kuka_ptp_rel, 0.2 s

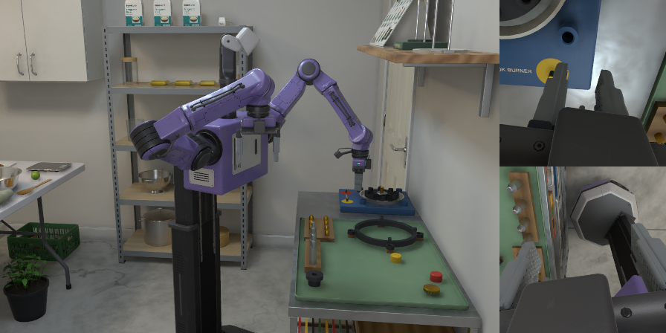R joints 152 73 67 120 65 146 -134, 346 -295 358, 0 0 -100, -81 -59 0, 94. L joints 157 28 -8 116 -23 -47 37, 431 369 110, 0 0 -100, 28 -96 0, 31. Torso joints 758. Base. Camera 1061 -1536 705, -50 83 -25, 86 51 0

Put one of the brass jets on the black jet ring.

R: PTP_REL {A1 -0.02, A2 0.00, A3 -0.06, A4 -0.09, A5 -0.04, A6 -0.01, A7 -0.09}
L: PTP_REL {A1 0.47, A2 -3.95, A3 4.20, A4 5.81, A5 -1.16, A6 3.19, A7 3.76}
